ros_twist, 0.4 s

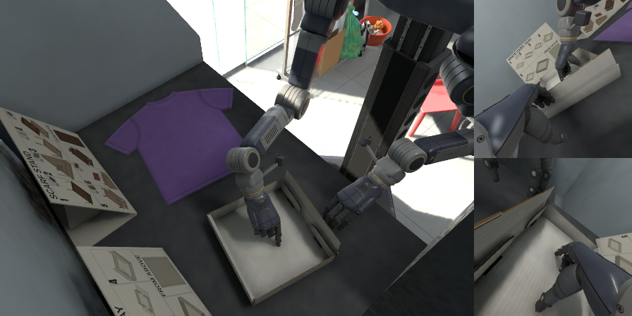R 525 54 773, 1 1 -100, 21 98 1, 71, tips 15 -12 123, 15 104 124, 6 44 75, -10 40 66, -21 39 60. L 373 170 837, 28 -4 -96, -95 15 -28, 66, tips 15 -4 126, 21 -84 126, 4 -86 125, -12 -87 122, -27 -84 109. Base. Camera 841 357 1738, -34 -47 -82, -77 64 -4

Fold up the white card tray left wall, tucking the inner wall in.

right_twist: {linear: {x: 0.000, y: 0.000, z: 0.000}, angular: {x: 0.00, y: 0.00, z: 0.00}}
right_gripper: {position: 0.056}
right_thumb: {thumb_x: 0.000, thumb_y: 0.000, thumb_z: 0.000}
right_index: {index_x: 0.001, index_y: -0.002, index_z: 0.000}
right_middle: {middle_x: 0.000, middle_y: 0.000, middle_z: 0.000}
right_ring: {ring_x: 0.000, ring_y: 0.000, ring_z: 0.000}
right_little: {little_x: 0.000, little_y: 0.000, little_z: 0.000}
left_twist: {linear: {x: 0.026, y: -0.005, z: 0.004}, angular: {x: 0.00, y: 0.02, z: 0.00}}
left_gripper: {position: 0.043}
left_thumb: {thumb_x: 0.000, thumb_y: -0.034, thumb_z: 0.000}
left_index: {index_x: 0.000, index_y: 0.014, index_z: 0.000}
left_middle: {middle_x: 0.000, middle_y: 0.018, middle_z: 0.000}
left_ring: {ring_x: 0.000, ring_y: 0.019, ring_z: 0.000}
left_little: {little_x: 0.000, little_y: 0.015, little_z: 0.000}
cmd_vel: {linear: {x: 0.000, y: 0.000}, angular: {z: 0.000}}
